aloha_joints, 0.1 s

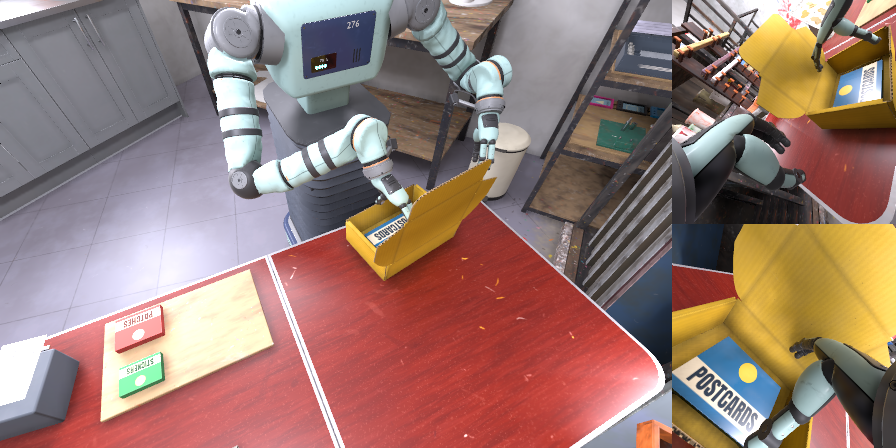R joints 44 22 -46 115 47 -114 92, 470 -25 90, 3 1 -100, 99 16 3, 81, tips 13 -23 96, 18 102 97, 4 102 98. L joints 11 46 -4 135 -161 83 167, 435 230 135, 16 -8 -98, -87 47 -18, 35, tips 13 -16 105, 17 -63 105, 3 -63 106. Torso joints 186. Base. Camera 875 -333 636, -62 24 -75, 41 91 -5
[0.192, 0.800, -0.070, 2.351, -2.804, 1.450, 2.918, 0.43, 0.013, -0.016, 0.105, 0.017, -0.063, 0.105, 0.003, -0.063, 0.106, 0.768, 0.392, -0.802, 2.012, 0.813, -1.990, 1.599, 1.00, 0.013, -0.023, 0.096, 0.018, 0.102, 0.097, 0.004, 0.102, 0.098, 0.186, 0.000, 0.000, 0.000]

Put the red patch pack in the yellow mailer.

[0.192, 0.800, -0.071, 2.352, -2.806, 1.451, 2.918, 0.43, 0.013, -0.016, 0.105, 0.017, -0.063, 0.105, 0.003, -0.063, 0.106, 0.719, 0.527, -0.723, 2.086, 0.869, -1.929, 1.522, 1.00, 0.013, -0.023, 0.096, 0.018, 0.101, 0.097, 0.004, 0.102, 0.097, 0.186, 0.000, 0.000, 0.000]
